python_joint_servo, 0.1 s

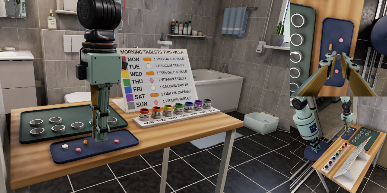R joints -16 41 127 0 12 -74, 610 164 52, 0 0 -100, -100 0 0, 17. Torso joints 151. Camera 52 356 356, 81 -50 -30, -51 -86 6
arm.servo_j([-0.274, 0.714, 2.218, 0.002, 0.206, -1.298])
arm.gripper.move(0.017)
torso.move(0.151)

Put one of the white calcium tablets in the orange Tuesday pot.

arm.servo_j([-0.211, 0.669, 2.198, 0.006, 0.277, -1.364])
arm.gripper.move(0.014)
